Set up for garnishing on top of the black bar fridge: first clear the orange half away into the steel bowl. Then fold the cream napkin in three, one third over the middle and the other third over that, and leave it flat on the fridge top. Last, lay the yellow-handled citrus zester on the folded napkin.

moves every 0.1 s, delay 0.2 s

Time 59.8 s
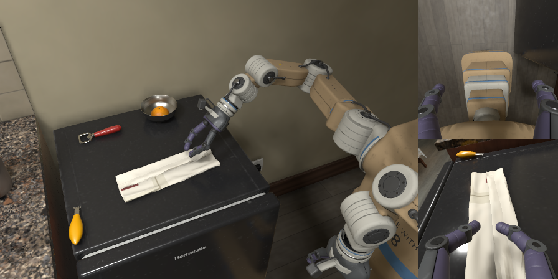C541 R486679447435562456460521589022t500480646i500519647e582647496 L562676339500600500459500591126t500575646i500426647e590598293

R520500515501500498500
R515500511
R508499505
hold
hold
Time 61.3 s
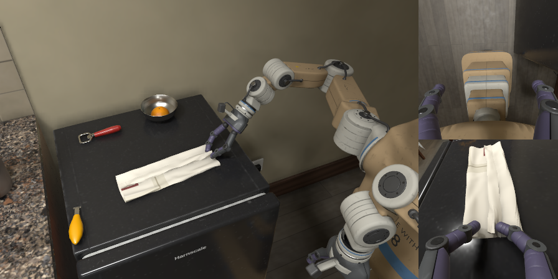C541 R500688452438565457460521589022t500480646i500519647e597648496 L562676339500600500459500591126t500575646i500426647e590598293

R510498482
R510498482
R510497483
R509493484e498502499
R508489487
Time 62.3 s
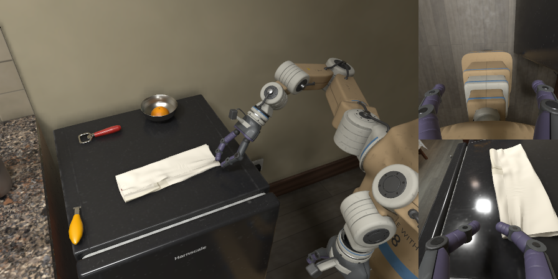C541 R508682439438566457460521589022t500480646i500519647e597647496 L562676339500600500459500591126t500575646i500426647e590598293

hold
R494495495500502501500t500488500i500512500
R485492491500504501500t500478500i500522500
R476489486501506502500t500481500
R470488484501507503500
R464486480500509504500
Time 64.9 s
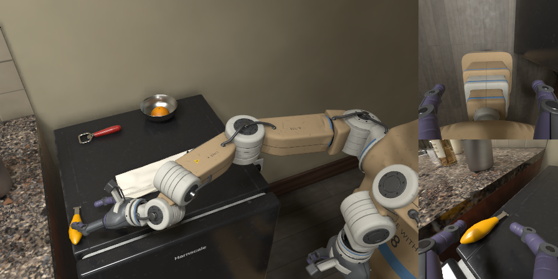C541 R424678385414543529539518590066t500459646i500541647e520638409 L562676339500600500459500591126t500575646i500426647e590598293

hold
R502498500
R501499499t500496500i500504500
R496504498
R491510497t500497500
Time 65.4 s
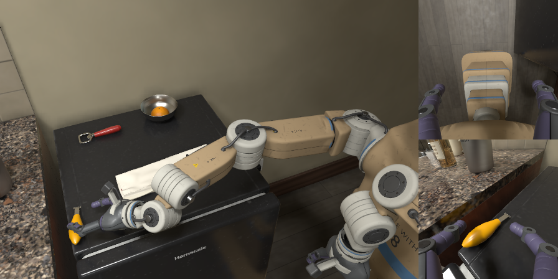C541 R423678385414542530540518590066t500459646i500541647e520638407 L562676339500600500459500591126t500575646i500426647e590598293

R489514496
R490517497
R494516499
R499514500
R502509500
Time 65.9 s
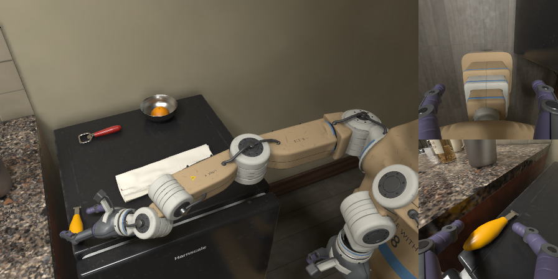C541 R418684384415542530540518590073t500455646i500544647e523644398 L562676339500600500459500591126t500575646i500426647e590598293

R503502500
hold
Rt500505500i500495500
hold
Rt500505500i500495500
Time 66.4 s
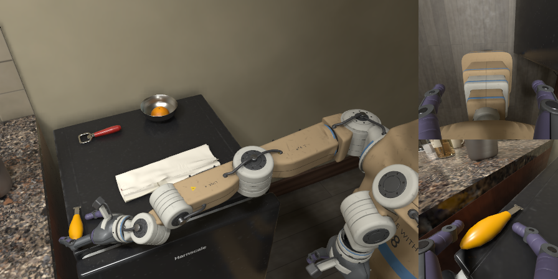C541 R417689383414542530540518590073t500455646i500544647e524648394 L562676339500600500459500591126t500575646i500426647e590598293

Rt500505500i500495500
Rt500505500i500495500
Rt500505500i500495500
Rt500505500i500495500
Rt500505500i500495500
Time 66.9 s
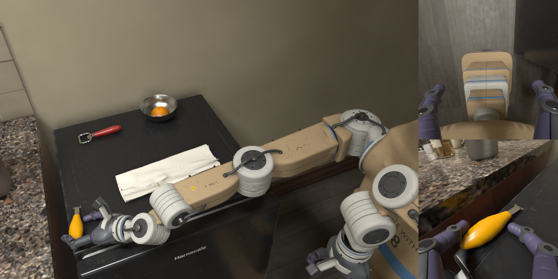C541 R416689383414542530540518590056t500464646i500537647e524648395 L562676339500600500459500591126t500575646i500426647e590598293

Rt500505500i500495500
Rt500505500i500495500
Rt500505500i500495500
Rt500506500i500495500
Rt500506500i500495500
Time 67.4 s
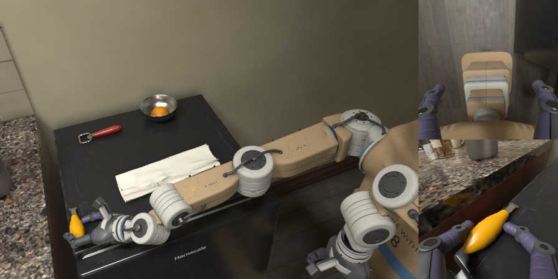C541 R416689384414542530540518590042t500471646i500530647e524648395 L562676339500600500459500591126t500575646i500426647e590598293

Rt500500499i500495500
Rt500503499i500495499
Rt500508497i500488496
Rt500514496i500482494
Rt500514496i500481494
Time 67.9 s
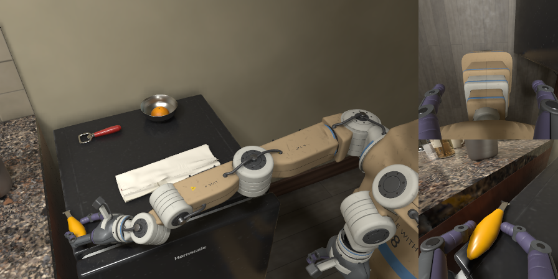C541 R416689384414542530540518590035t500475646i500526647e524648395 L562676339500600500459500591126t500575646i500426647e590598293

Ri500481494
Rt500513496
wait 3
R508491501
R513484502
R521479505
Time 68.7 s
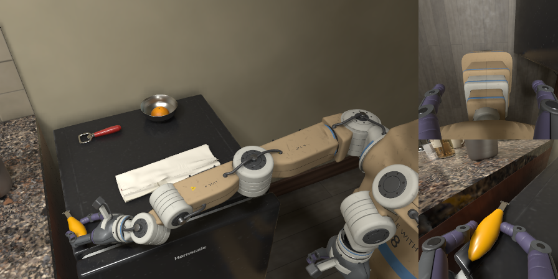C541 R416689384414542530540518590032t500477645i500525646e524648395 L562676339500600500459500591126t500575646i500426647e590598293

R528478508
R532480514500496499500
R533482519501492499500e493489558
R534487528501486500500e499493575
R533493535501480500500
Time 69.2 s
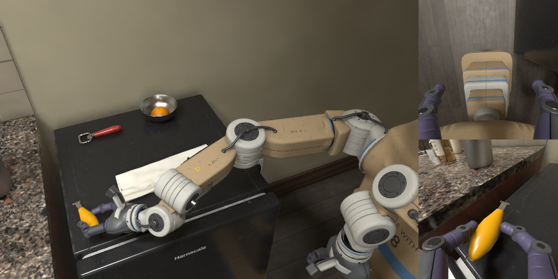C541 R426681386413542528538518591032t500477645i500525646e519638411 L562676339500600500459500591126t500575646i500426647e590598293

R535500541502476499500
R536500543502474498500
R537501542501473498500
R537500542501472499500
R535498542501472500500
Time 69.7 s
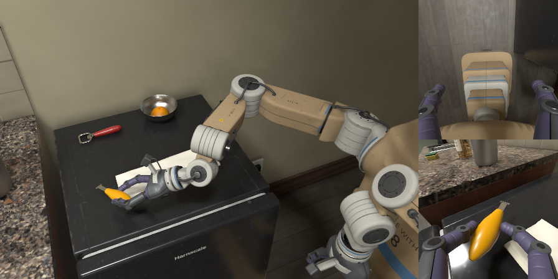C541 R443679404409542498505515599032t500477645i500525646e527635457 L562676339500600500459500591126t500575646i500426647e590598293

R534497542501472500500
R528497535500476500500
R518497521500485501500
R510498511500491501500
R507498507500494500500
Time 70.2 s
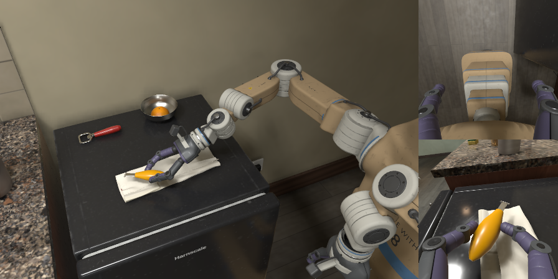C541 R460679423420544459461514591032t500477645i500525646e558643488 L562676339500600500459500591126t500575646i500426647e590598292

R506498508500495500500
R507498508500496500500
R507499509500496500500e507493503 Le500500503
R507499510500496500500e507484503 Le500500503
R507499508501495500500e504478501 Le500500503
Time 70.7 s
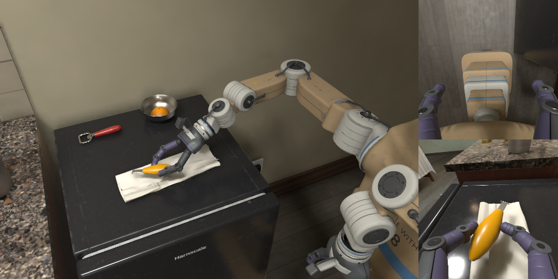C541 R464680428425544450451513586032t500477645i500525646e565645491 L562676339500600500459500591126t500575646i500426647e590598293

R509497508501493500500i500480493e503474499
R512498512500491500500e505471499
R514499515500489500500e504469497
R514499515501489500500e501476496
R512500513501491500500e499483496
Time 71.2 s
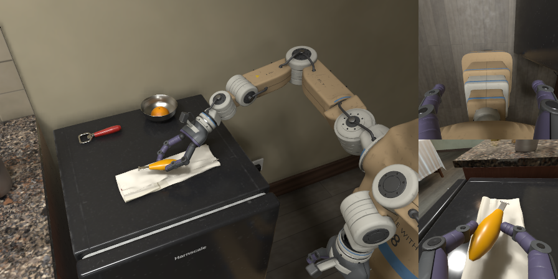C541 R468679433431545443442513580032t500477645i500525646e568633492 L562676339500600500459500591126t500575646i500426647e590598293

R508499507500495500500
hold
R502499500
hold
hold
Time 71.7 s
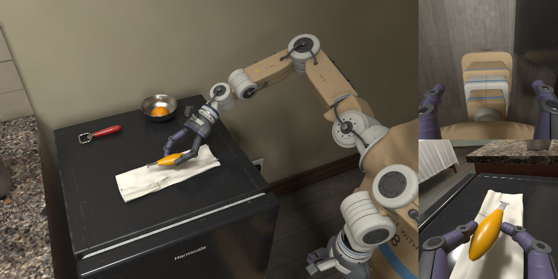C541 R472680438439545435432513572032t500477645i500525646e569625491 L562676339500600500459500591126t500575646i500426647e590598293

hold
R502505500
R503513501e493502498
R503517502e491501497
R503516501t500509497i500484495e491501497
R502508500t500503499i500495499
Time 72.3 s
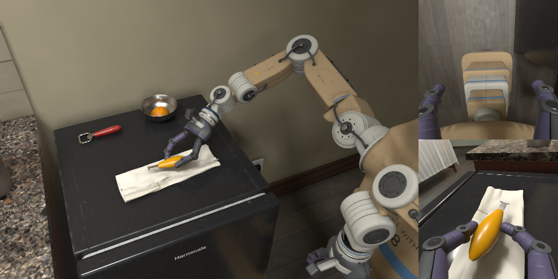C541 R473684438439545435432513572032t500477645i500525646e568626490 L562676339500600500459500591126t500575646i500426647e590598293

R502502500t500499500i500501500
Rt500497500i500503500
Rt500495500i500505500
Rt500490500i500508500
hold
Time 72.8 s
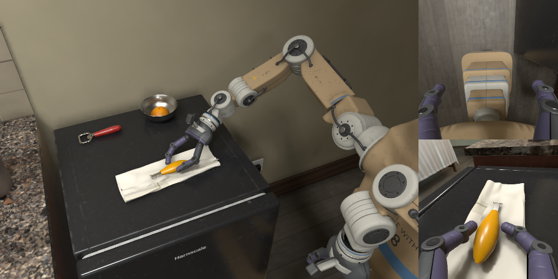C541 R473687439439545435432513572036t500475646i500527647e566626490 L562676339500600500459500591126t500575646i500426647e590598293

hold
hold
hold
hold
hold
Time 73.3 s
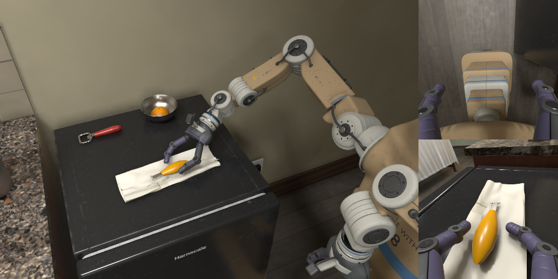C541 R473687439439545435432513572052t500466646i500534647e566626490 L562676339500600500459500591126t500575646i500426647e590598293

R502490500
R503481500t500496500i500504500
R505473501
R508470501501501500500i500503500
R518466500506506496500
R528464499510511493500
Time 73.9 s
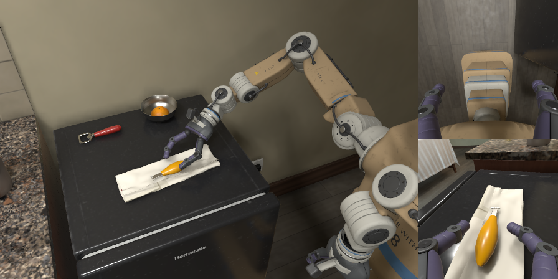C541 R474681439439545435432513572057t500463645i500537647e568622489 L562676339500600500459500591126t500575646i500426647e590598293

R534465498513514491500
R533470498512513491500
R528475499511512492500e526465478
R524479500509510493500e522477484
R519483499507507495500e516488490
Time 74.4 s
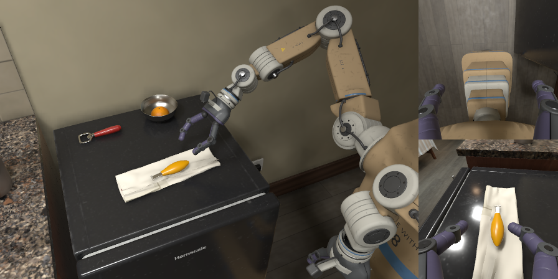C541 R486666440435561455447507585059t500462645i500538647e584599482 L562676339500600500459500591126t500575646i500426647e590598293

R515486499505505496500e511494494
R509492499503503498500e504498498
hold
hold
hold
